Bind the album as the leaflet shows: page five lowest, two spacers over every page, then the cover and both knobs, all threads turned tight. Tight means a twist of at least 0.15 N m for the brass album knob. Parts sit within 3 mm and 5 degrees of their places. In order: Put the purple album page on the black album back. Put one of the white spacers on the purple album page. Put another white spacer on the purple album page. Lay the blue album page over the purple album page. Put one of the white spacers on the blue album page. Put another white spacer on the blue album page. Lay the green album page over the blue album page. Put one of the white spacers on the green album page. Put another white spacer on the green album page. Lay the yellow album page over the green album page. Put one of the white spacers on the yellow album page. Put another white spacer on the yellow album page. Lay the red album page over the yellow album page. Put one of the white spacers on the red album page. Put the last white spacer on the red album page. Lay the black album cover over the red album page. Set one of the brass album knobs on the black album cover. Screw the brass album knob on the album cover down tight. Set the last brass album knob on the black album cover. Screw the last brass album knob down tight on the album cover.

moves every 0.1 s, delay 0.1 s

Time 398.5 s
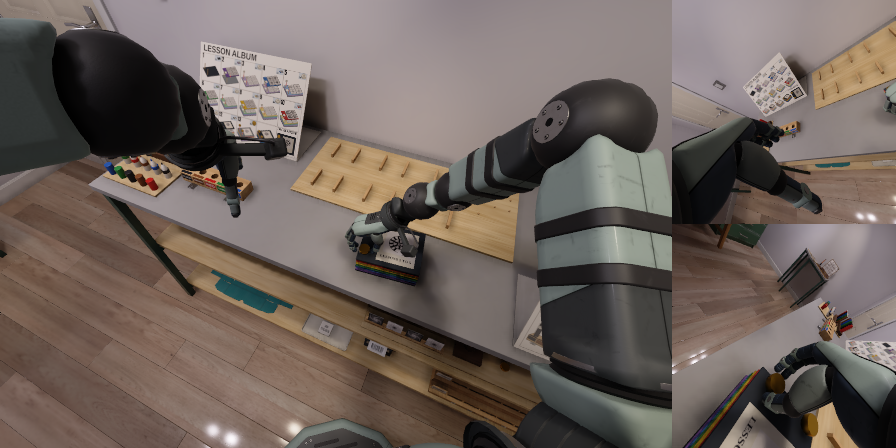C551 R515647351500600500401500512029t513518605i520560606m505560605r491533555e559546313 L462577329500600500522500402080t513510603i518411604m503411605r489410602e429509251

R500499498500494500500
hold
hold
Rt500503500i500496500m500497500
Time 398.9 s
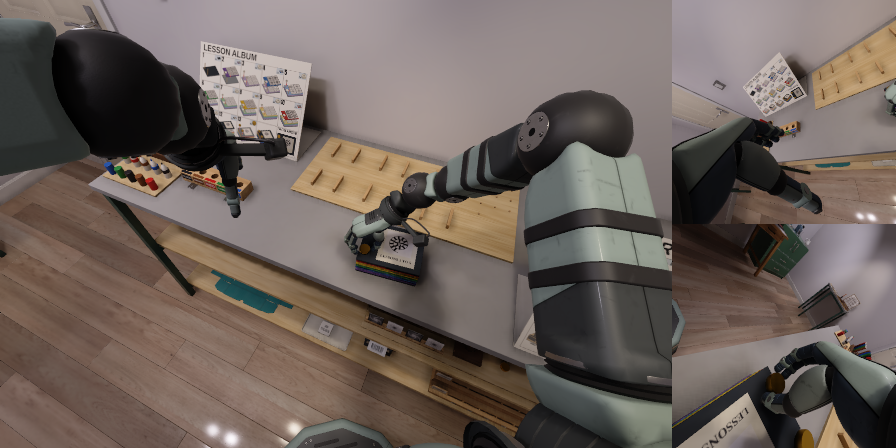C551 R516647351500600500400500500029t513518605i520560606m505560605r491533555e559546313 L462577329500600500522500402080t513510603i518411604m503411605r489410602e429509251

R500499500t500506500i500494500m500495500
R500498500500501500500m500495500
R500498499500502500500t500503499i500498499m500499499
R500499499501503500500t500510497i499495498m500498498r500501499
